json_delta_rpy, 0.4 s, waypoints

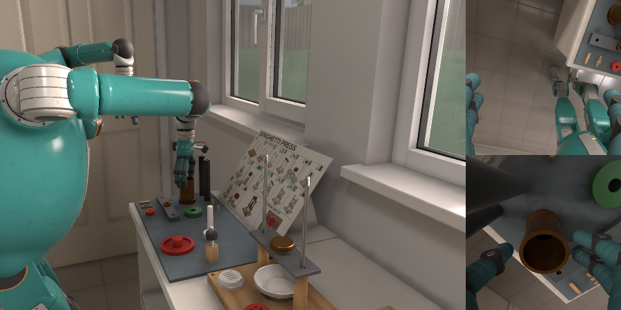R 479 25 90, 0 1 -100, -75 -66 0, 64, tips 0 -41 145, 12 39 147, -12 39 147. L 358 234 288, 0 0 -100, 0 -100 0, 126, tips 0 75 145, 12 -74 147, -12 -74 147. Base. Camera -101 -1084 521, 55 79 -27, 82 -57 1

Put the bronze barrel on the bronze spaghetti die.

{"right": {"position": {"x": 0.2, "y": -0.2, "z": 0.2}, "grip": 0.39, "thumb": {"thumb_x": 0.0, "thumb_y": 8.3, "thumb_z": 0.0}, "index": {"index_x": 0.0, "index_y": -8.0, "index_z": 0.0}, "middle": {"middle_x": 0.0, "middle_y": -8.0, "middle_z": 0.0}}, "left": {"position": {"x": 0.0, "y": 0.0, "z": -0.1}}, "base": {"forward": 0.1, "left": -0.1, "turn_left": 0.0}}
